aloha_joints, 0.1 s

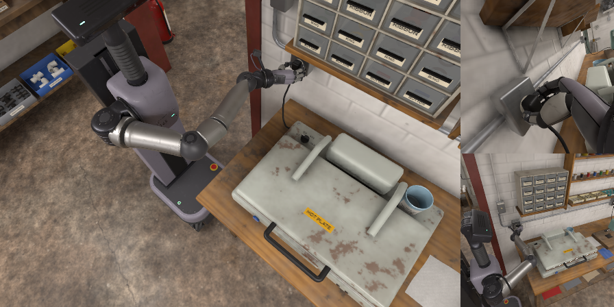R joints 90 -19 88 84 13 44 -23, 360 435 274, -12 95 -30, 98 16 9, 32, tips 13 17 104, 17 63 105, 3 61 105, -11 60 102. Torso joints 705. Camera 738 -230 1049, -37 29 -88, 74 67 -9
[1.568, -0.330, 1.539, 1.468, 0.235, 0.762, -0.406, 0.40, 0.013, 0.017, 0.104, 0.017, 0.063, 0.105, 0.003, 0.061, 0.105, -0.011, 0.060, 0.102, 0.705]

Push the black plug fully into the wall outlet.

[1.568, -0.330, 1.539, 1.467, 0.237, 0.761, -0.407, 0.52, 0.013, 0.012, 0.104, 0.017, 0.067, 0.105, 0.003, 0.066, 0.105, -0.011, 0.066, 0.102, 0.705]
